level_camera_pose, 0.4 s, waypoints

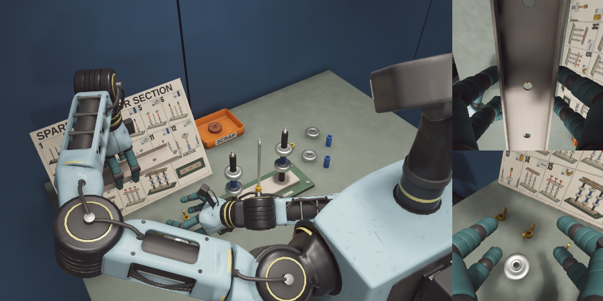R -138 833 672, -83 44 34, 37 0 93, 59, tips 19 -37 131, 19 37 131, -19 37 131, -19 -37 131. L -252 665 664, 0 100 0, -53 0 85, 50, tips 19 33 131, 19 -33 131, -19 -33 131, -19 33 131. Base. Camera 941, -2 68 74, 100 4 0
R466708418417544534537500593059t500500500i500500500m500500500r500500500 L437666416500600500447500585050t500500500i500500500m500500500r500500500 B500500500

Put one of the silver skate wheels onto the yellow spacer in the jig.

R461718415415544529533501594058 L437666416500600500447500585035t500481496i499530491m499530491r499469490
